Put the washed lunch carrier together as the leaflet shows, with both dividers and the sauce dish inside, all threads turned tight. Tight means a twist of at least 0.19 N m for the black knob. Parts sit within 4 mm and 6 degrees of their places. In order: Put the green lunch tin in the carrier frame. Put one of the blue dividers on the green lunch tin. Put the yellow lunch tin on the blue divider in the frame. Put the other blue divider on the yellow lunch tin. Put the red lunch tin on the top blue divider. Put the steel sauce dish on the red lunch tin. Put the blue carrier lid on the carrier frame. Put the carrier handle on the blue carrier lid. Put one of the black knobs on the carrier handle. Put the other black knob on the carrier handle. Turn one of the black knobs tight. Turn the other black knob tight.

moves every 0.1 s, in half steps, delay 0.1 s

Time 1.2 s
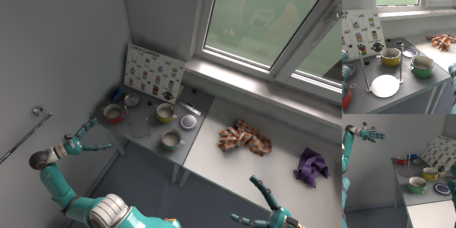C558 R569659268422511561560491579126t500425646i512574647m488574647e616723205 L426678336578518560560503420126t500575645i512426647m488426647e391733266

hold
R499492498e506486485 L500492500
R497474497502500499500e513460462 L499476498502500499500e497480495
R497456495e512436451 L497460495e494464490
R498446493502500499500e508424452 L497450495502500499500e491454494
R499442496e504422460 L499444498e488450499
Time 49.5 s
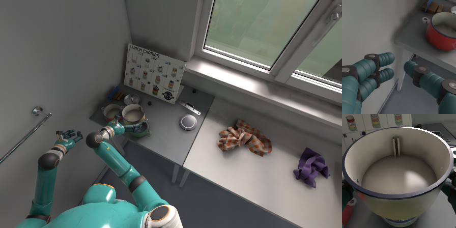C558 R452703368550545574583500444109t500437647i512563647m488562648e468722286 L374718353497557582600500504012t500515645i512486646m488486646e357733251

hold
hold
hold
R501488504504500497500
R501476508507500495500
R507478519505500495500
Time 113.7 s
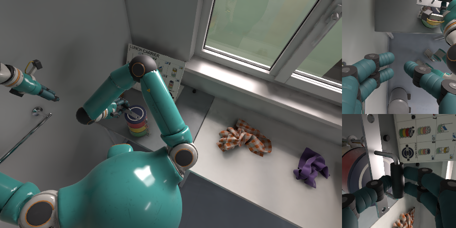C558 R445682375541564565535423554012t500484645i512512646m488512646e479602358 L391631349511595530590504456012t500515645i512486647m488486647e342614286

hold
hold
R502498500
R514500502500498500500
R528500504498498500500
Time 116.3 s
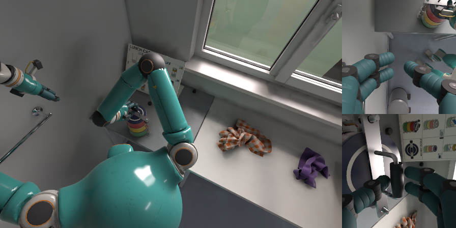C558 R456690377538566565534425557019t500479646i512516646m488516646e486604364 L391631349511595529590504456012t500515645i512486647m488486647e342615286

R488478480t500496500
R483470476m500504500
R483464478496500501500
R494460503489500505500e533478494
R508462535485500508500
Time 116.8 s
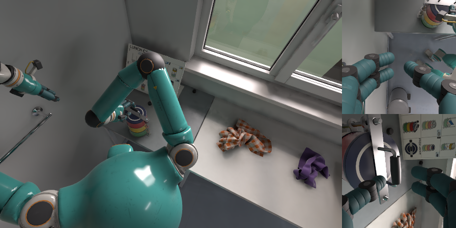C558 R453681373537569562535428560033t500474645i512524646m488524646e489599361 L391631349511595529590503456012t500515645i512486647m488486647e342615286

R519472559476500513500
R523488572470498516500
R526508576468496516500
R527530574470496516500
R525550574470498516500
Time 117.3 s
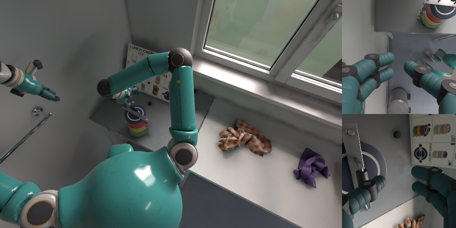C558 R459681391525588541542452577033t500474645i512524646m488525646e514605371 L391631350511595529590504456012t500515645i512486647m488486647e342615286

R525566574469498518500
R523578572472498516500
R522584567476496515500e533558526
R520588561478496513500e523556523
R519588557480498512500e515562524
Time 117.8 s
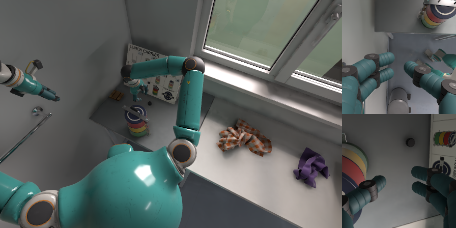C558 R464702409511598517545480587033t500474645i512524646m488525646e526621380 L391631349511595530590504456012t500515645i512486647m488486647e342615286

R517592555482498512500e507566523
R517592555485498510500e501566520
R515588552487498508500e493564519
R514582546489498509500e490562517
R510562534493500507500
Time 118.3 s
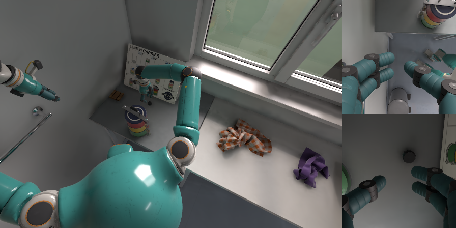C558 R468727424502600501544498590033t500474645i512524646m488525646e525640386 L391631350511595529590503456012t500515645i512486647m488486647e342615286

R507538523496500503500
R503520508
hold
R500498500
hold
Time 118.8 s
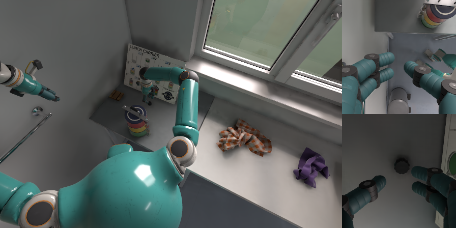C558 R469732427500600499544500590033t500474645i512524646m488525646e524644386 L391631349511595529590504456012t500515645i512486647m488486647e342615286

hold
R500500500e508514501
Re516528502
Re518534502
Re516534500
Re512536500
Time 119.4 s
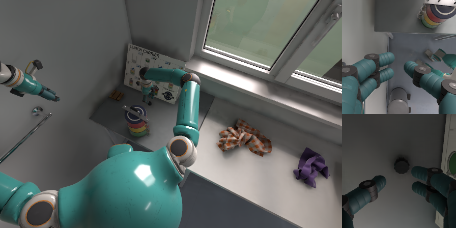C558 R469732427500600499544500590033t500474645i512524646m488525646e528651387 L391631350511595529590503456012t500515645i512486647m488486647e342615286

Re510536499
R498502500e510538499
Re506526499
hold
R500498500
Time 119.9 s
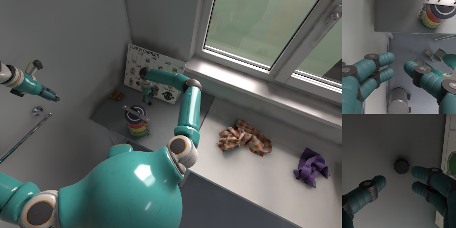C558 R469732427500600499545500590033t500474645i512524646m488525646e530658386 L391631350511595529590503456012t500515645i512486647m488486647e342615286

hold
hold
R500502502t500499500i500502500m500501500
R500514502
R500530502
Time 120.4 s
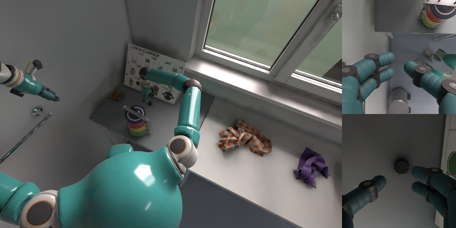C558 R469732427500600500544500590034t500474645i512525646m488525646e530658386 L391631349511595529590504456012t500515645i512486647m488486647e342615286

R501538504t500499500m500501500
R501540504502500500500
R500536502
R500528500
R500516500
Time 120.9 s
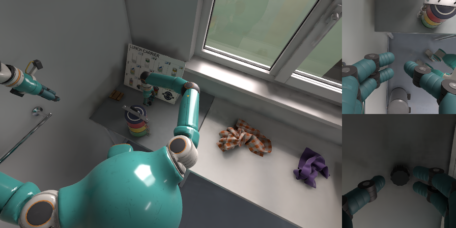C558 R469742427500600500544500590036t500473645i512526646m488526647e528663386 L391631350511595529590504456012t500515645i512486647m488486647e342615286

hold
hold
hold
Rt500505500i500496500m500495500
hold
Rt500505500i500496500m500495500
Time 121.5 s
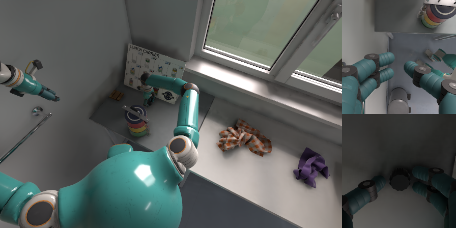C558 R469744427500600500544500590030t500476645i512523646m488523647e528664386 L391631349511595529590504456012t500515645i512486647m488486647e342615286

Rt500505500i500496500m500495500
Rt500505500i500496500m500495500
Rt500505500i500496500m500495500
Rt500505500i500496500m500495500
Rt500501500i500501500m500499500
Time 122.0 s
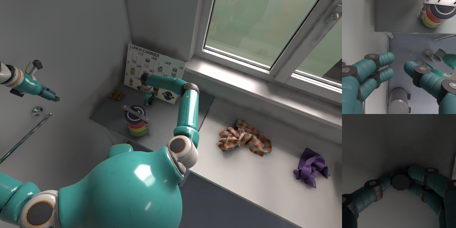C558 R469744427500600500544500590020t500481646i512519646m488518647e528664386 L391631349511595529590504456012t500515645i512486647m488486647e342615286

Rt500505498i500497499m500496499
Rt500510496i500493498m500493497
Rt500513494i500490497m500490496
Rt500512495
R500490500t500512496i500490497m500490497
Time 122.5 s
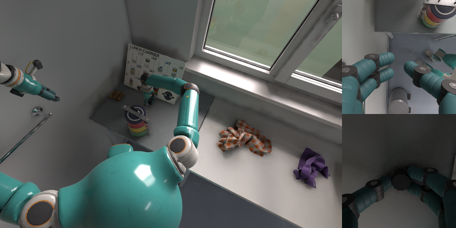C558 R469744427500600500544500590017t500483645i512519646m488517646e528664386 L391631349511595529590504456012t500515645i512486647m488486647e342615286

R500474500500500502500t500512496
R495456493
R486442480
R476428467
R467416457e500452500
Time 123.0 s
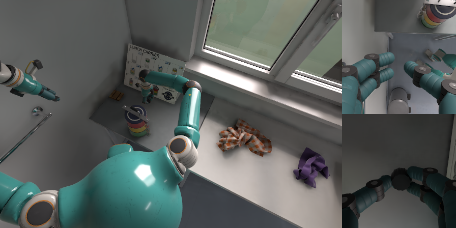C558 R467733424499600500544500590017t500483645i512519646m488517647e530660386 L391631349511595529590504456012t500515645i512486647m488486647e342615286

R462412451e494450501
R462410449e490454501
R463414447e486458500
R459410446
R459418442498502500500
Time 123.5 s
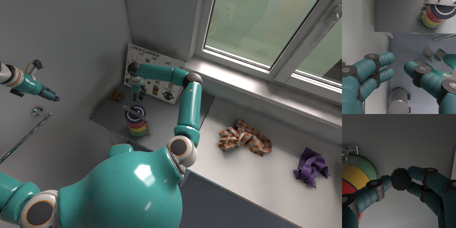C558 R456706409499600501544500590017t500483645i512519646m488517647e528645386 L391631349511595529590504456012t500515645i512486647m488486647e342615286

R458422436
R459434430
R460448422
R467468431
R475486446
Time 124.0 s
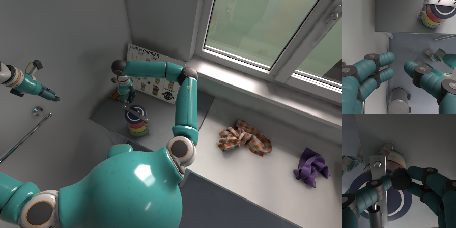C558 R446690390500600500545500589017t500483645i512519646m488517647e521637385 L391631349511595529590504456012t500515645i512486647m488486647e342615286

R486496468
R495500489e496492498
hold
R500500500
hold
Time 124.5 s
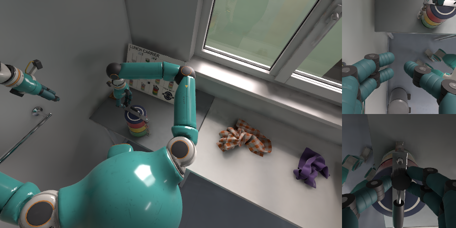C558 R444690385500600500545500589017t500483645i512519646m488517647e519636385 L391631349511595529590504456012t500515645i512486647m488486647e342615286

R496504501502500500500
R487508506504500499500
R483514506506500497500
R485516506506500499500
R492516503
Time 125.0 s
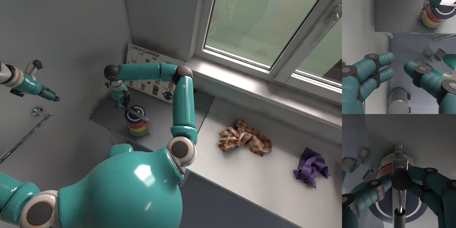C558 R441692386501600503545497589017t500483645i512518646m488517647e516636385 L391631349511595529590504456012t500515645i512486647m488486647e342615286

R498514502502500500500
R500512500
R500514500
R500512500
hold
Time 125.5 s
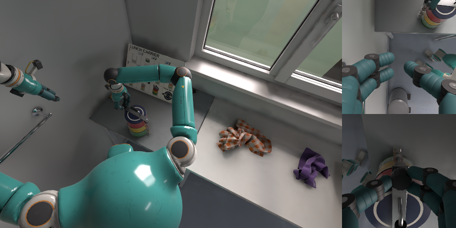C558 R440695387500600505545495589017t500484645i512519646m488517647e515638386 L391631349511595530590504456012t500515645i512486647m488486647e342614286

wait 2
Rt500506498i500494498m500495498
Rt500499500i500499500m500499500
R500502500t500498500i500502500m500501500
Rt500497500i500503500m500503500
Rt500497500i500503500m500504500
R500498500m500503500
R502484500t500498500m500502500
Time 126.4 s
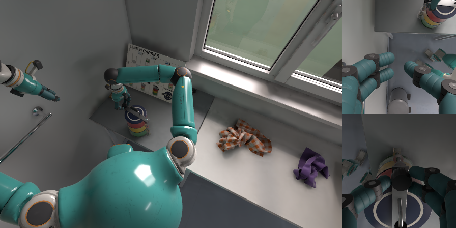C558 R440696387501600505545496589024t500480645i512522647m488520647e515638386 L391631350511595529590504456012t500515645i512486647m488486647e342615286

R504470502t500498500i500499500
R518466514500496500500
R537468527500490498500
R559474542502484496500
R578478552502480496500
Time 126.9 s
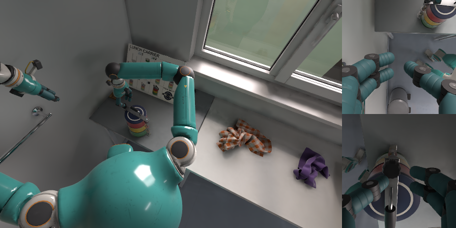C558 R446688391501600505540495591027t500478645i512521647m488521647e522635385 L391631349511595530590504456012t500515645i512486647m488486647e342615286

R588484554502476496500
R590490550502472496500e575494483
R595498547505470495500e575498480
R596506541505468493500e574502475
R598512537503466492500e574504471
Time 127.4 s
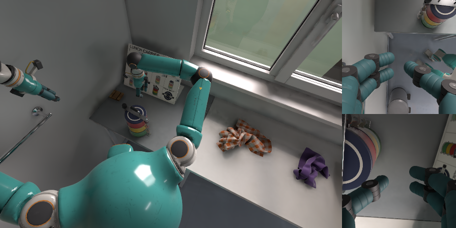C558 R471685405503600509516490598027t500478645i512521647m488521647e543635380 L391631349511595529590503456012t500515645i512486647m488486647e342615286

R597520533503466492500e571506469
R593526530503464492500e567508468
R587526529503464492500e559506467
R585532527503464490500
R583532527503464492500
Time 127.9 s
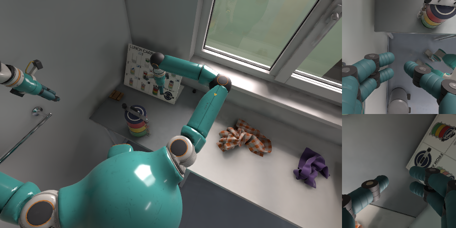C558 R497692414506599514482488598027t500478645i512521647m488521647e561636371 L391631350511595529590503456012t500515645i512486647m488486647e342615286

R580536524503466492500
R578538524503466490500
R573542528503464490500
R571544529501464490500
R571546531501466490500
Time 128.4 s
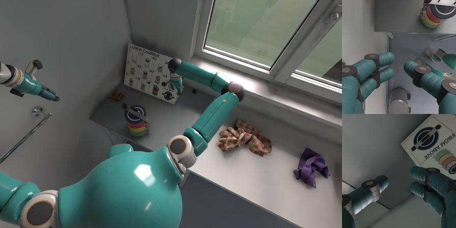C558 R518702422509598519450488586027t500478645i512521647m488521647e571639363 L391631349511595529590504456012t500515645i512486647m488486647e342615286

R568548533501466490500
R566554537502464488500
R563558542504464488500
R558562550502466488500
R553564557502468488500e488522519
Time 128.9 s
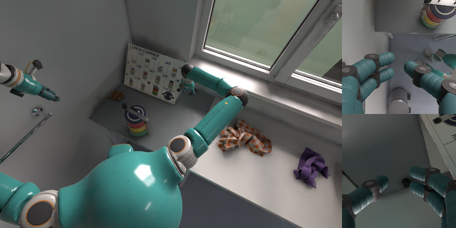C558 R536717433512596524424493565027t500478645i512521647m488521647e573643362 L391631349511595530590504456012t500515645i512486647m488486647e342615286

R545562560501470490500
R536556561501474492500
R526544548501482494500
R514528530501490494500
R506514515
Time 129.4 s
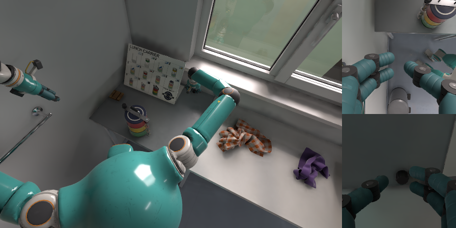C558 R546732448514595527411500546027t500478645i512521647m488521647e568651368 L391631350511595530590504456012t500515645i512486647m488486647e342615286

R501504504502498500500
hold
hold
R499512504t500496500i500504500m500504500
R501524510t500495500i500505500m500505500
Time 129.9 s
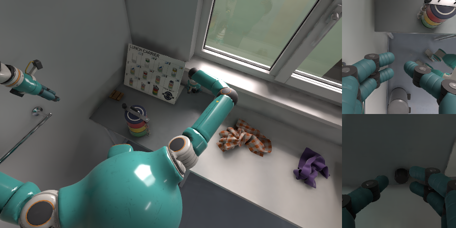C558 R547733449514595528410500544027t500478645i512521647m488521647e567651369 L391631349511595530590504456012t500515645i512486647m488486647e342615286

R504534515m500504500
R507536521
R507530523
R509522523
R511514522
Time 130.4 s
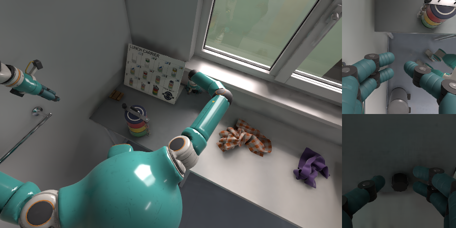C558 R548741454514595528410500545036t500473645i512526647m488526647e563658373 L391631350511595529590504456012t500515645i512486647m488486647e342615286

R510508517
R505504511
hold
hold
hold
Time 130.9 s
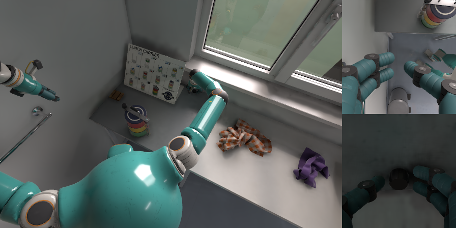C558 R550743457514595528410500544036t500473645i512526647m488526647e561660374 L391631349511595529590504456012t500515645i512486647m488486647e342615286

Rt500505500i500495500m500495500
hold
Rt500505500i500495500m500495500
Rt500505500i500495500m500494500
Rt500505500i500495500m500495500
Rt500505500i500495500m500494500
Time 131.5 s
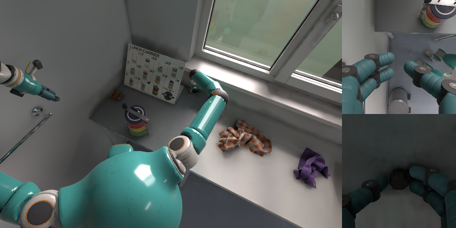C558 R550743457514595528410500544024t500479645i512520647m488520647e561660374 L391631349511595529590504456012t500515645i512486647m488486647e342615286

Rt500499500i500495500m500499500
Rt500499500i500495500
Ri500495500
Ri500495500
Ri500495500
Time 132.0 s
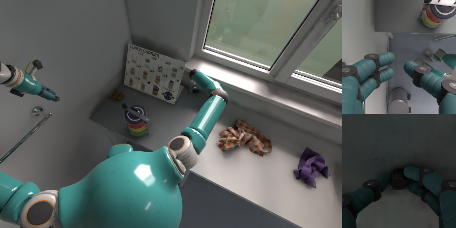C558 R550743457514595528410500545020t500479646i512514647m488519647e561660374 L391631349511595529590504456012t500515645i512486647m488486647e342615286

Ri500497500
Rt500505499i500498499m500495499
Rt500508497i500497498m500494498
R497498494i500496498m500493498
R490492481t500507497i500496498m500493497
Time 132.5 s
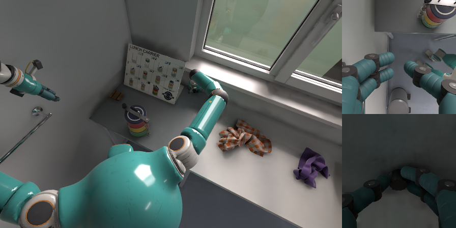C558 R550743457514595528410500545016t500481645i512510646m488518647e561659373 L391631349511595529590504456012t500515645i512486647m488486647e342615286

R484484468t500508497i500495498m500491497
R479480457498502500500
R474472448498508500500t500509497m500491497
R470464438498516502500m500490497
R465456427497524506500e523454475
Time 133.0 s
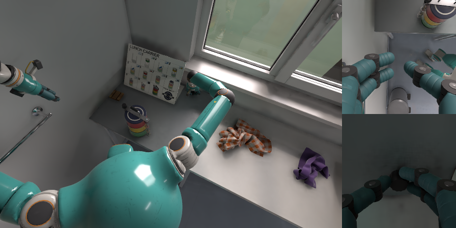C558 R544737446515595527412500548014t500482645i512508645m488518647e568652368 L391631350511595529590504456012t500515645i512486647m488486647e342615286

R460452420495530505500t500510496i500496498m500489496e521458475
R456450422495534505500t500511496i500495498m500488496e517468478
R455456426493536505500t500512496
R456454434495538505500m500487495
R456460436496538503500t500511496
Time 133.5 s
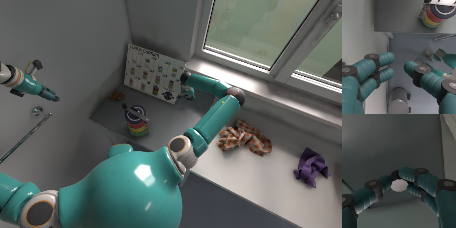C558 R533724425517597519431498572013t500482645i512508645m488518647e573643362 L391631349511595530590504456012t500515645i512486647m488486647e342615286

R455460442496536501500
R457462444496536501500
R454464448496538501500
R452466447496538501500
R450466449498538502500
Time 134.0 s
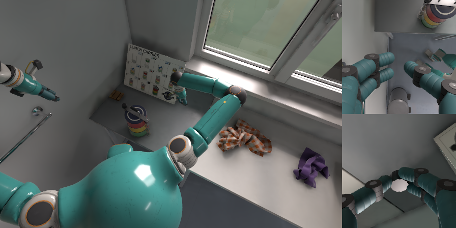C558 R523715410520597510456500590013t500482645i512508645m488518647e571641363 L391631349511595529590504456012t500515645i512486647m488486647e342615286

R452466451498538500500
R452466451496536499500e475488519
R448466451498536498500
R448468453498538498500
R448470453496538498500
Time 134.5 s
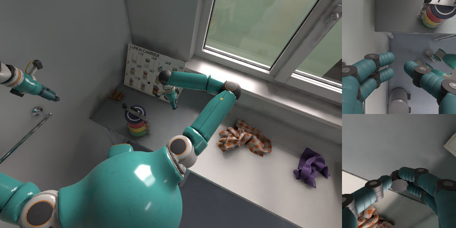C558 R509705396522597501490501599013t500482645i512508645m488518647e565638368 L391631349511595529590504456012t500515645i512486647m488486647e342615286

R444468452499538496500
R440470450499536496500
R434470447499536496500
R430468447499538494500
R428470446499536494500e430484529
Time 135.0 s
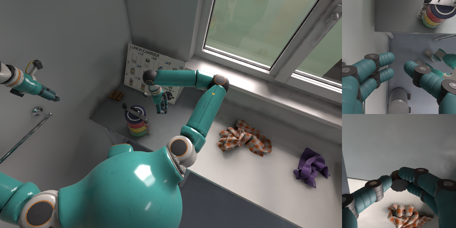C558 R491696380525596491528502596013t500482645i512508645m488518647e549637378 L391631349511595529590504456012t500515645i512486647m488486647e342615286

R426476446499532494500i500497499m500486495e426484527
R435480453499526496500e433486520
R454486468500520498500
R474492481500512498500
R491498491
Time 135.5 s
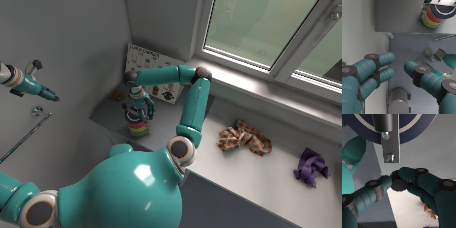C558 R475690368526595484551500586013t500482645i512508645m488518647e534633382 L391631349511595530590504456012t500515645i512486647m488486647e342615286

hold
hold
R496500503501500504500
R491502505505500505500
R489502505507500505500
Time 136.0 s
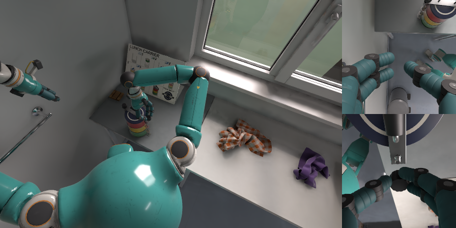C558 R474690368525596485552500586013t500482645i512508645m488518647e534633382 L391631349511595529590504456012t500515645i512486647m488486647e342615286

R487502506509500507500
R487504506507500507500
R489506505
R494504503502500500500
hold
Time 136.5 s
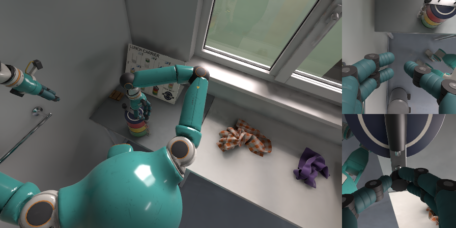C558 R471691369521597490552498586013t500482645i512508645m488518647e533633382 L391631349511595529590504456012t500515645i512486647m488486647e342615286

hold
hold
R502506498
R502510498
R502512500
R500512500i500498500m500485494
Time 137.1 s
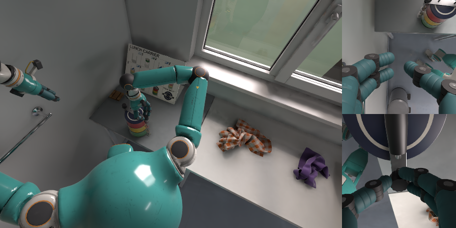C558 R471693369521597490552497586013t500482645i512508645m488518647e533634383 L391631349511595529590504456012t500515645i512486647m488486647e342615286

R500512500
R500512500
hold
hold
hold
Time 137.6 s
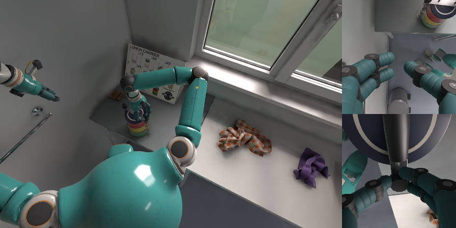C558 R471695369521597491552497586013t500482645i512508646m488517647e533635383 L391631349511595529590504456012t500515645i512486647m488486647e342615286

Rt500506498i500499499m500493497 L509510509498496500500
Rt500501500i500501500m500499500 L522524519494488497500
R502502500t500498500i500502500m500501500 L538542531491476495500
Rt500497500i500503500m500502500 L551554541489466494500
Rt500496500i500504500m500503500 L559562546487458492500
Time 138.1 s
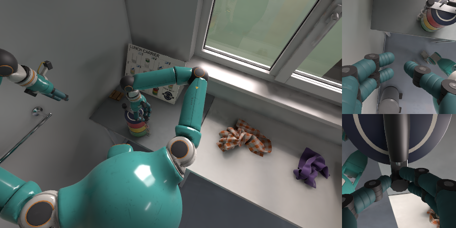C558 R471695369521597490552497586017t500480645i512509646m488519647e533635383 L398640356509596525596498472012t500515645i512486647m488486647e346615294

R502498500t500493500i500512501m500507500 L560564548485452492500
R500482500t500492500i500514501m500505500 L559562546485450492500
R500468500500498502500t500496500m500502500 L557558546487448494500
R506468497500490502500t500500501 L555558543486448496500
R513474494498478500500t500502500 L555560543486448496500
